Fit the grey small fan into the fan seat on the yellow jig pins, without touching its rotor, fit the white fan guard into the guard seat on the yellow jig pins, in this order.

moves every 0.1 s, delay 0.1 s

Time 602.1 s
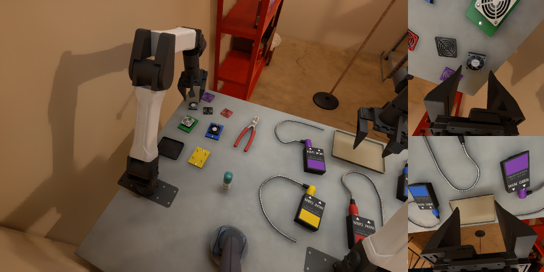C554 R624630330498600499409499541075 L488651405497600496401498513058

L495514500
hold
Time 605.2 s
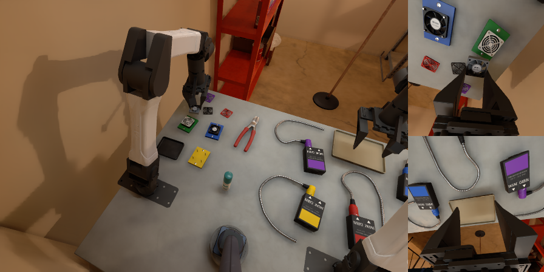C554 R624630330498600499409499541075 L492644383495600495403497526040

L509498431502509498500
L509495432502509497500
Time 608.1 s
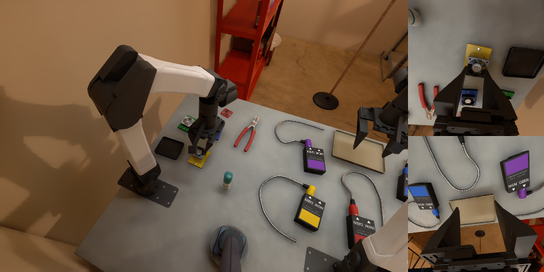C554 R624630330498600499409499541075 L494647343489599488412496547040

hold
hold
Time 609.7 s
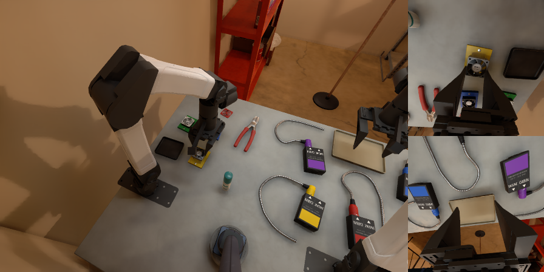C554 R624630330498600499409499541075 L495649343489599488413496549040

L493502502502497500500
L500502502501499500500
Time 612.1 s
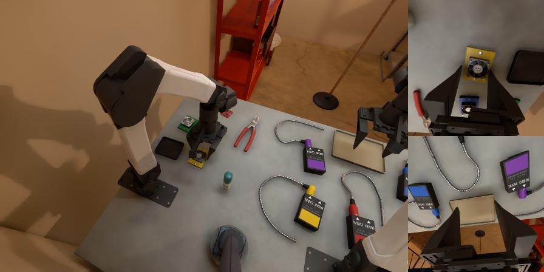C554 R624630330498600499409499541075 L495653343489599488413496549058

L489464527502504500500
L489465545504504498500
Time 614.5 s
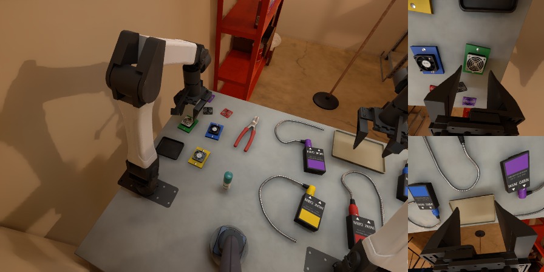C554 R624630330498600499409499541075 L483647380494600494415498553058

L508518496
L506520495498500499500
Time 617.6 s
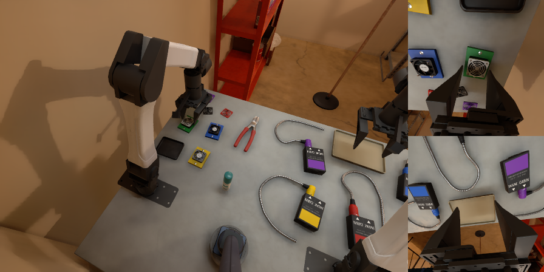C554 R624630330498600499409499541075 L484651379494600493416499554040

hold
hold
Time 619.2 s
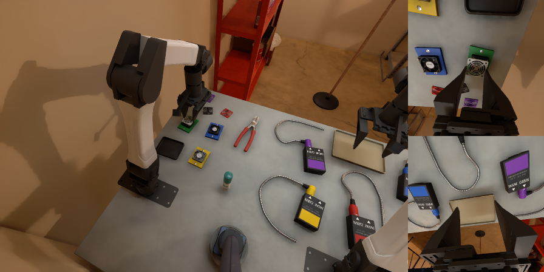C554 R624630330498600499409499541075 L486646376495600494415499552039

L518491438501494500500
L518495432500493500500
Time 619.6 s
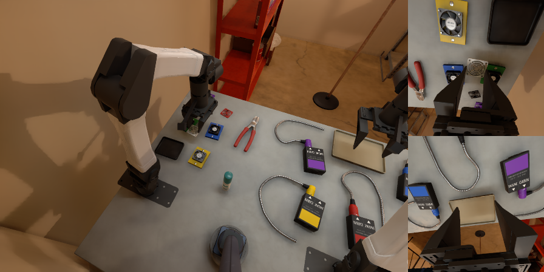C554 R624630330498600499409499541075 L491644358495600495415498552039

L517503447502492499500
L512507459501493499500
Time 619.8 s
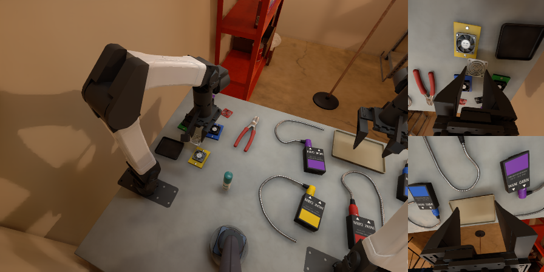C554 R624630330498600499409499541075 L493645349494600495414498552039

L508510472500494500500
L505511482
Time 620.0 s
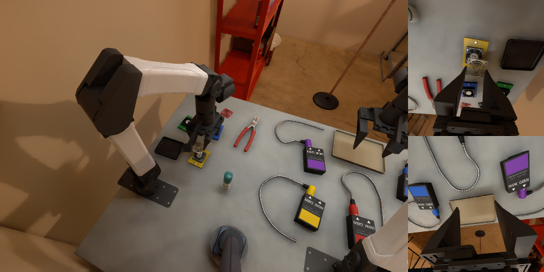C554 R624630330498600499409499541075 L494646344494600495414497550039

L503508490500496500500
hold
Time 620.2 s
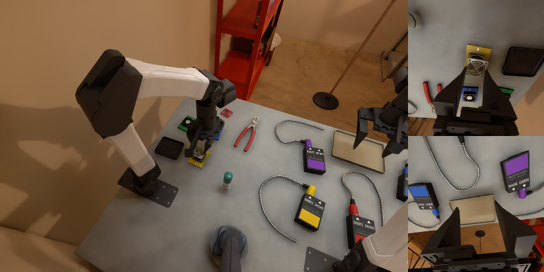C554 R624630330498600499409499541075 L494647342493600495413496549039

hold
hold
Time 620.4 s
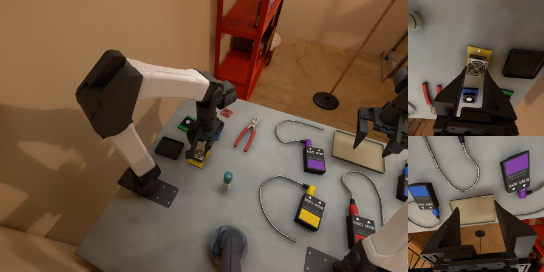C554 R624630330498600499409499541075 L495647342493600495412496548039

hold
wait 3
L499503502502500499500
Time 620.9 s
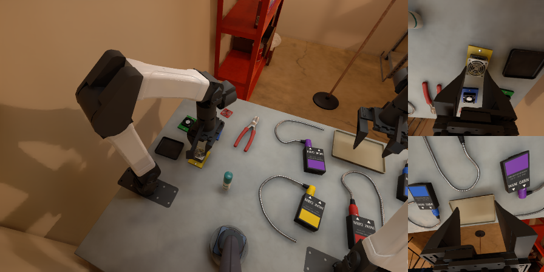C554 R624630330498600499409499541075 L495647342493600495412496548039

L496505505503500499500
L494508505502500500500
L494511503501501501500
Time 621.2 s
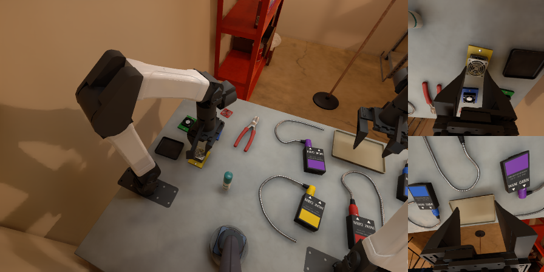C554 R624630330498600499409499541075 L495648342493600495412496547039

L495511503
L497511502501501501500
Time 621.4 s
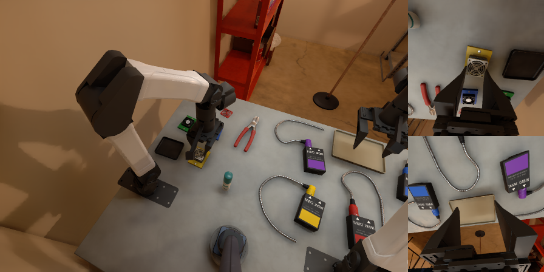C554 R624630330498600499409499541075 L494649342493600495412496547039

L497510503
L497511503
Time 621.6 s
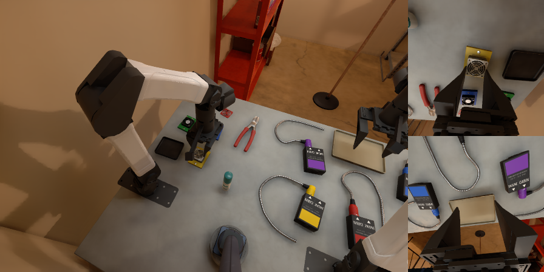C554 R624630330498600499409499541075 L494650342493600496412496547039

L497512502500500502500
L497514502
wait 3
L503509504501500501500
L508504507502500500500
L511503509
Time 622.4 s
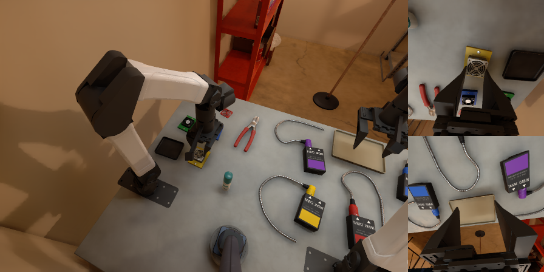C554 R624630330498600499409499541075 L494650342493600495412496548039

L512503510503500499500
L506505509
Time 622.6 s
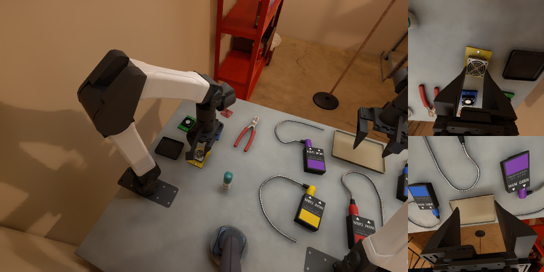C554 R624630330498600499409499541075 L494650343492600495412495548039

L499506506
L496508504503500498500
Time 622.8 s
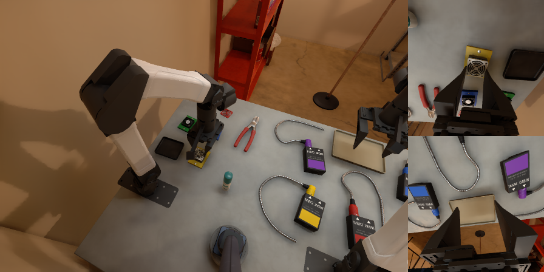C554 R624630330498600499409499541075 L494650343492600495412495548039

L495509503
L496508503502500499500
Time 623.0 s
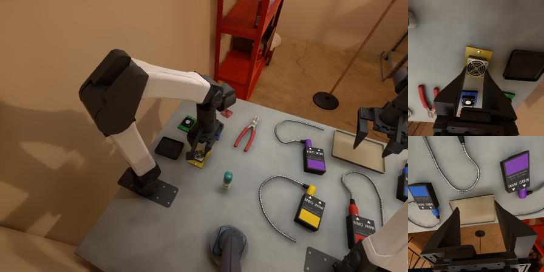C554 R624630330498600499409499541075 L494651343493600495412496547039

L496504503
hold
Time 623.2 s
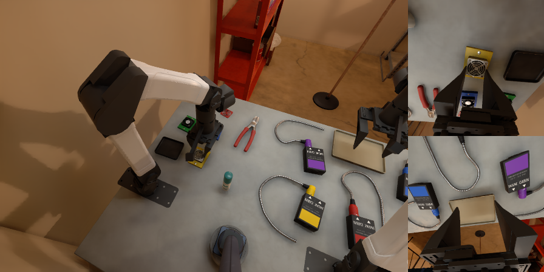C554 R624630330498600499409499541075 L494651343493600495412496547039

hold
L496504503502500501513
hold
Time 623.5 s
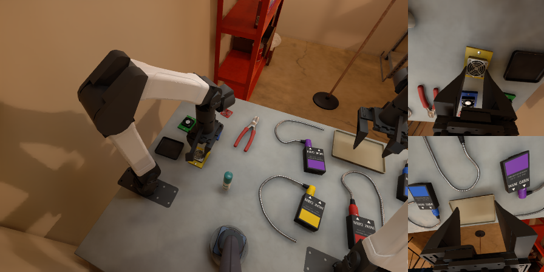C554 R624630330498600499409499541075 L494651343493600495412496547039

hold
hold
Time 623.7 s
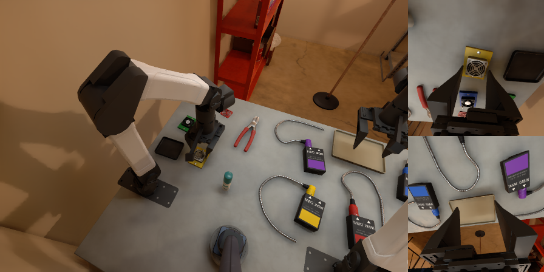C554 R624630330498600499409499541075 L494652343493600496412496547052

L497493501
L496477500500500501500
L496459499499500501500
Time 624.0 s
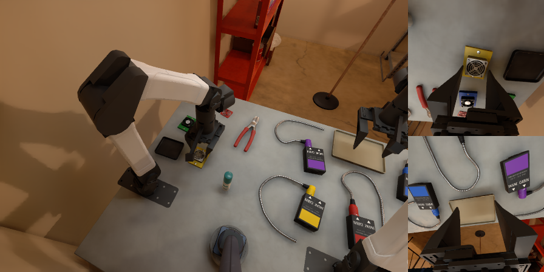C554 R624630330498600499409499541075 L494652343493600496412495547052

L497443501
L499440502501500499500
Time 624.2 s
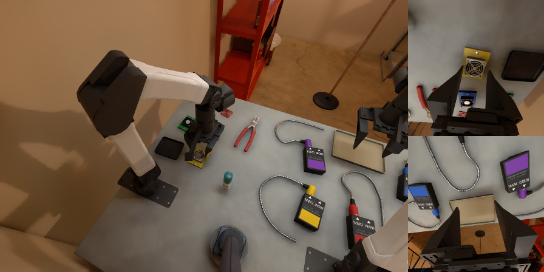C554 R624630330498600499409499541075 L493647343492600495412495547052

L497449500501500499500
L494464497
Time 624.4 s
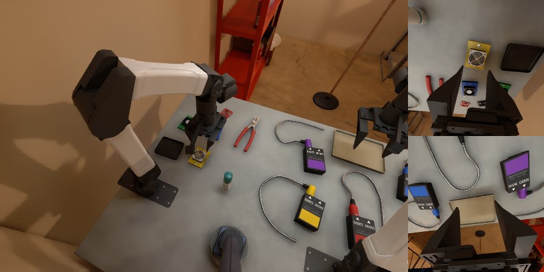C554 R624630330498600499409499541075 L495638345495600498412497547052

L492478496
hold
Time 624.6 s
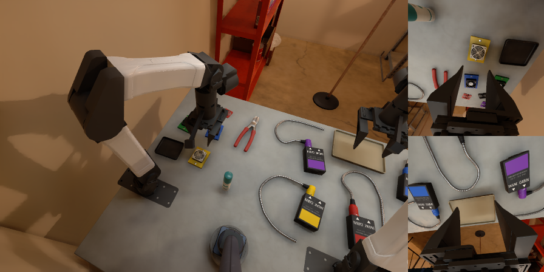C554 R624630330498600499409499541075 L495634344495600498412497547052

hold
hold
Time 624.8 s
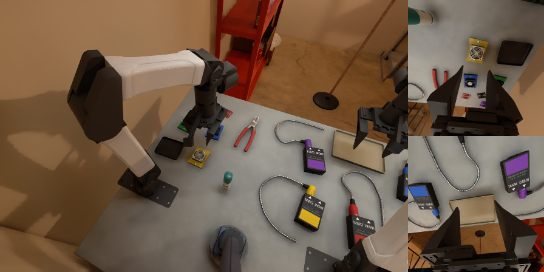C554 R624630330498600499409499541075 L494633343493600496412496547052

hold
hold
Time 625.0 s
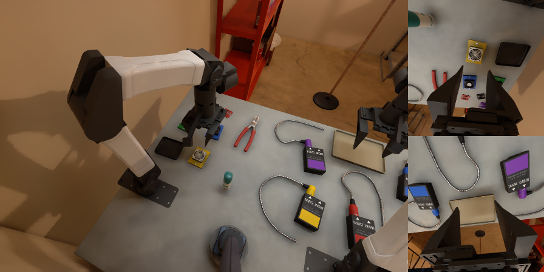C554 R624630330498600499409499541075 L493632343493600496412495547052

hold
hold
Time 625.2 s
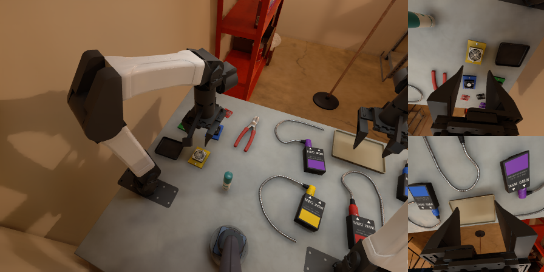C554 R624630330498600499409499541075 L493632343492600496412495547052

hold
hold
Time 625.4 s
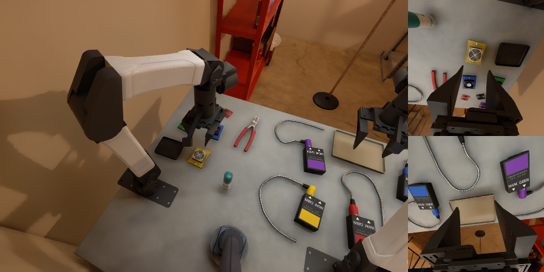C554 R624630330498600499409499541075 L493632343492600496412495547052

hold
hold
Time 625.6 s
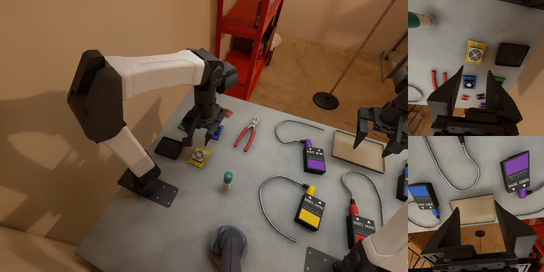C554 R624630330498600499409499541075 L493632343492600496412495547052

hold
hold
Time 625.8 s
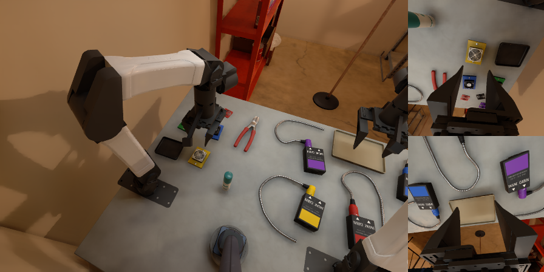C554 R624630330498600499409499541075 L493632343492600496412495547052

done
